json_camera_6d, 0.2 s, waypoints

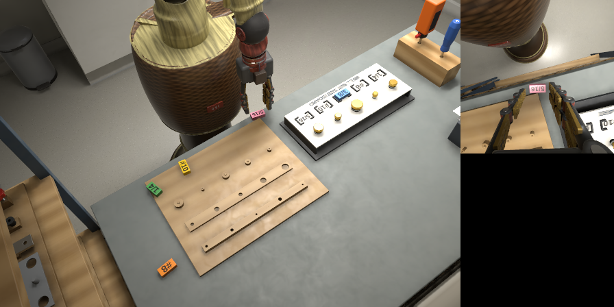R 80 -150 1124, 10 57 82, 94 -33 12, 55. Base. Camera 891, -9 -57 -81
{"arm": {"position": [0.080, -0.150, 1.124], "rotation": [-0.340, -0.753, 0.563, 0.935, -0.333, 0.120], "gripper": 0.055}, "base": [0.000, 0.000, 0.000]}

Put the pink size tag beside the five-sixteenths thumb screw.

{"arm": {"position": [0.079, -0.147, 1.128], "rotation": [-0.335, -0.752, 0.568, 0.938, -0.323, 0.126], "gripper": 0.055}, "base": [0.000, 0.000, 0.000]}
